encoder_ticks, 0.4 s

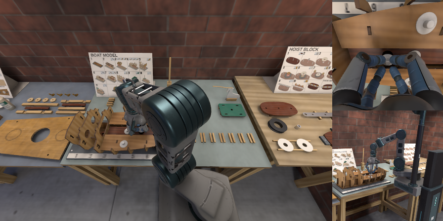R joints -56 17 -5 132 5 49 -9, 381 299 71, 8 -1 -100, 71 70 5, 21, tips 0 -20 158, 20 0 157, 0 20 158, -20 0 158. Torso joints 579. Base. Head 0 52. Camera 16 164 665, 62 0 -78, 0 -100 0
1407,2241,1991,3551,2104,2611,1947,21,0,-20,158,20,0,157,0,20,158,-20,0,158,579,0,0,2048,2048,2634

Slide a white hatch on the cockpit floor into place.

1408,2240,2012,3571,2099,2567,1952,20,0,-20,158,20,0,157,0,20,158,-20,0,158,579,0,0,2048,2049,2634
